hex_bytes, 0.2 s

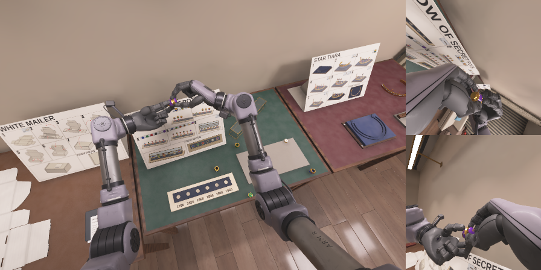R -93 501 426, -90 43 -12, -40 -67 62, 11, tips 18 34 124, 22 61 125, 5 59 124, -12 43 56, -28 40 51. L -120 510 419, 88 -39 27, -20 -82 -54, 20, tips 16 -30 124, 22 -66 126, 5 -63 125, -12 -43 56, -28 -40 51. Base. Head -17 60. Camera 877, 0 87 50, 100 0 0

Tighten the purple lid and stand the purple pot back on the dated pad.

800800800800800800FFF800800800800800800800800800800800800800800800800800800800800800BAF8008108008008008008007ED800800800800800800800800800800800800
